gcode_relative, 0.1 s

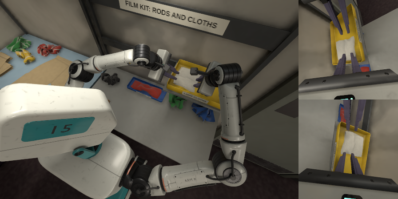R 542 -300 426, 46 22 -86, 88 -1 47, 20. L 543 -182 425, 48 -46 -75, -84 1 -55, 19. Base. Camera 77 -259 973, 44 22 -87, 43 -90 -1

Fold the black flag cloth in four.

T1 G91 G1 X-2.6 Y0.2 Z1.5 A0.2 B0.3 C0.3 S20.3
T2 G91 G1 X-2.0 Y3.6 Z1.6 A-0.1 B0.2 C0.3 S19.5
